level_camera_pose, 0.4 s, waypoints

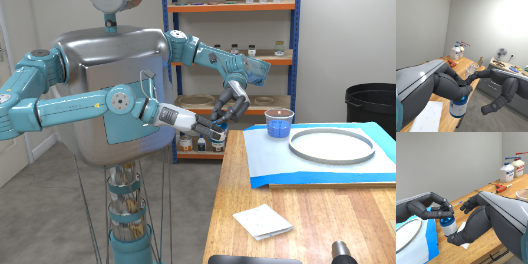R 5 376 976, 61 52 59, 67 4 -74, 70, tips 15 4 124, 21 89 125, 4 89 125. L 38 366 991, -63 54 -56, -65 2 76, 0, tips 26 -40 122, 17 -54 123, 6 -45 69. Camera 660, -1 37 93, 100 4 0
R501594494561552559567504426070t500500500i500500500m500500500 L509591498437554444435502576000t500500500i500500500m500500500

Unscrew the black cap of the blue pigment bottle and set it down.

R506595491541546579588502452070 L510592499423556469474518595000t495463478i507532479m500500508
